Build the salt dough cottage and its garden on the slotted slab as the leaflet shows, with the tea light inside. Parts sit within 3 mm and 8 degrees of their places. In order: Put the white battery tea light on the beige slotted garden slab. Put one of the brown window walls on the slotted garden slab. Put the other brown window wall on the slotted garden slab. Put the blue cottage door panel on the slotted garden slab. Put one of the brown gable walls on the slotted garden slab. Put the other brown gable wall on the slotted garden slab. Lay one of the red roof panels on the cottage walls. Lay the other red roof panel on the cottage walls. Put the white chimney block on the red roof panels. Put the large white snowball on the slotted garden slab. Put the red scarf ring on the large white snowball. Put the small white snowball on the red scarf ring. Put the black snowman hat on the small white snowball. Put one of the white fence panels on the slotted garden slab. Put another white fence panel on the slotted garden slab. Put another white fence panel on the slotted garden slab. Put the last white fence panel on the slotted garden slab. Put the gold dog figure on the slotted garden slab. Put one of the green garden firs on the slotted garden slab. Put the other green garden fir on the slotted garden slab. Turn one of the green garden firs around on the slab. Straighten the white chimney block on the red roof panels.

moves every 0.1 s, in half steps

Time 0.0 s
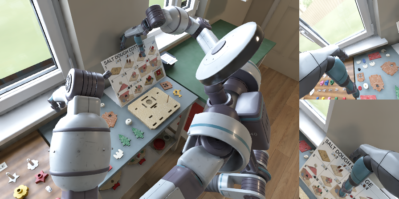C549 R484669481501600500410501544119t521487652i530630654m506630654e589660537 L437654355501600500590499456119t522514652i530370654m506370654e474655243

hold
R500494500e495504498 L500494500
R502480499e484514494 L502480499e490506513
R502464499e478512490 L502464499e484506522
R500454500e477502488 L500454500e484494524
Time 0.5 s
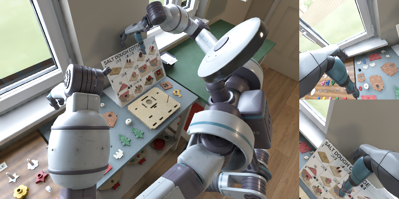C549 R484665481500600500410500544119t521487652i530630654m506630654e587662536 L437650355501600500590499456119t522514652i530370654m506370654e472656245

R500444500e475492487 L500444500e484482524
R500440500e472486486 L502440499e483480527
R500446500e477482488 L500446500e486478523
R500456500e484482489 L498456501e492478517
R499458498e487480490 L498460501e494476516
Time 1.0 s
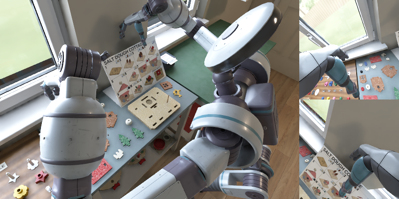C549 R484650480500600499410501544119t521487652i530630654m506630654e581658532 L437635355501600500590499456119t522514652i530370654m506370654e469650251

R498460501e488480488 L500458500e496476515
R498462501e488484488 L500460500e496478515
R498472501e492490486 L498472501e500482509
Re490506487 Le497496512
hold
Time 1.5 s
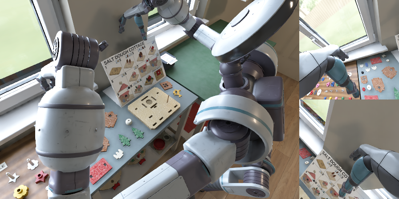C549 R484643481500600499410501544119t521487652i530630654m506630654e579655529 L437628355501600500590499455119t522514652i530370654m506370654e468645254

hold
R500498500
hold
hold
R500498500 B496502497
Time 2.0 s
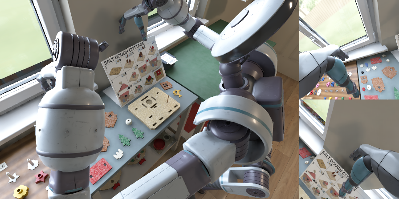C549 R484644481501600500410501544119t521487652i530630654m506630654e578656529 L437628356501600500590499455119t522514652i530370654m506370654e468646255

B489508490
B478515481
B468522472
B459529465
B453534460
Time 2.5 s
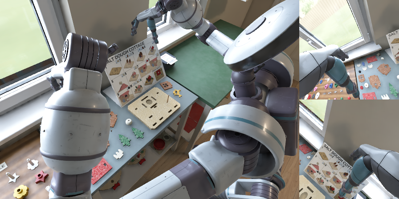C549 R500644477501600499414501551119t521487652i530630654m506630654e598656518 L444628356501600499586499449119t522514652i530370654m506370654e467646253

B449536456
B448537455
B449537455
B452536457
B456532461
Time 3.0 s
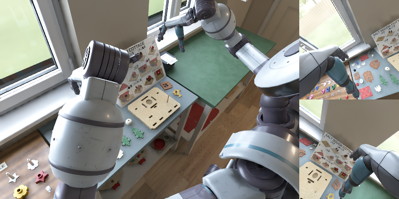C549 R537643461500600500424500565119t521487652i530630654m506630654e637656488 L461628352501600499576499435119t522514652i530370654m506370654e466646247

B463526468
B472519476
B482512484
hold
hold
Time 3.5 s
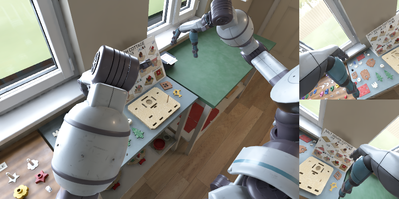C549 R550643454500600500428500570119t521487652i530630654m506630654e654656471 L467628349501600500572499430119t522514652i530370654m506370654e465646244

hold
hold
hold
hold
hold
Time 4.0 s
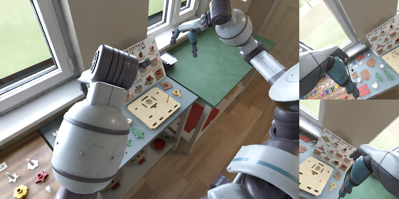C549 R549643454500600500428501570119t521487652i530630654m506630654e654656472 L466628350501600500572499430119t522514652i530370654m506370654e465646245

hold
hold
E501492
E503473
E505452
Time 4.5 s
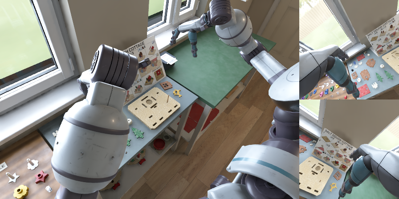C549 R549643455500600499428501570119t521487652i530630654m506630654e654656472 L466628350501600499572499430119t522514652i530370654m506370654e465646245

E505445
E504458
hold
hold
hold
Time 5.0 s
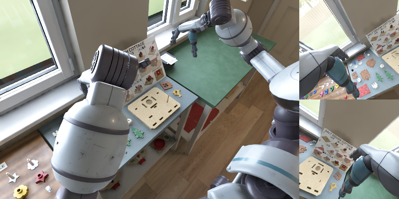C549 R549643455500600499428501570119t521487652i530630654m506630654e654656472 L466628350501600499572499430119t522514652i530370654m506370654e465646245

hold
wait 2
L494514500500502500500t500499500i500501500m500502500e506492476
L489532499500506500500t500495501i500505501m500505500e514488454
L482558497500510500500t500492501i500508501m500508500e521502438
L473580496500514500500t500490501i500510501m500510500e527516433
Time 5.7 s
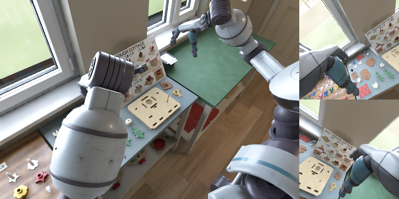C549 R549643455500600499428501570119t521487652i530630654m506630654e654656472 L465632350501600499570499428116t522511653i530374654m506373654e467645237

L469594497500516500500t500489500i500510500m500511500
L466598497501516502500t500489500i500510500m500511500
L467600499501516502500t499489500i500510500m500511500
L469598497503516500500t499490500i500510500m500511500
L469596497503516500500t500489500i500511500m500511500
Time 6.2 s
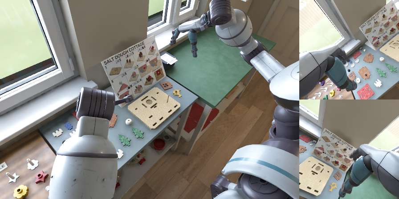C549 R549643455500600499428501570119t521487652i530630654m506630654e654656472 L456659349501600499558499418080t521492653i530392655m506392654e475650222

L468598496501516502500t500489500i500511500m500511500
L466598497500516500500t500490500i500511500m500511500
L466598497500516500500t500490500i500510500m500510500
L466598497501516502500i500505500m500505500
L466598497501516502500t500498500i500503500m500504500e511504483
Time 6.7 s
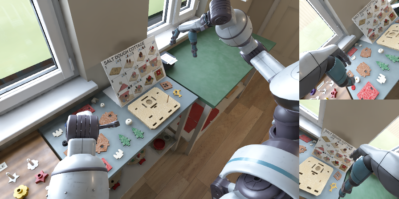C549 R549643455500600499428501570119t521487652i530630654m506630654e654656472 L448685349500600499545499411049t521477653i530408655m506407654e480652214

L466598497501516502500t500498500e508512491
L467596499501516502500t500495499i500506499m500503499e506526500
L467598499500516500500t500499500i500501500m499500500
L468596496500516500500m500499500
L473592496500512500500t500501500
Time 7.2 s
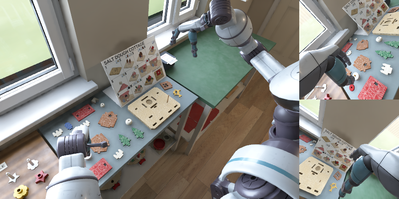C549 R549643455500600500428501570119t521487652i530630654m506630654e654656472 L439710348500600499532499405045t521475653i530410655m506409654e481658214

L480582498501510502500
L489562499
L494538500
L498516501
L500504500500500500500
